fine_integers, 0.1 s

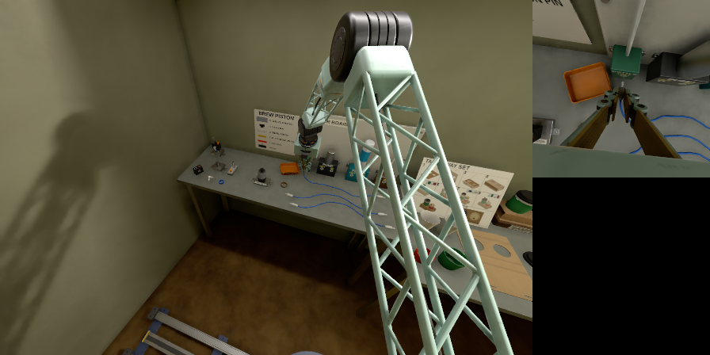R 961 306 831, 29 -1 -96, -1 -100 0, 13. Base. Camera 57 237 1588, 69 23 -69, 32 -95 0
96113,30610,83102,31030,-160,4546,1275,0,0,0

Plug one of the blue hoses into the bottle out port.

97473,30652,82902,31107,-173,4382,0,-9,6,0
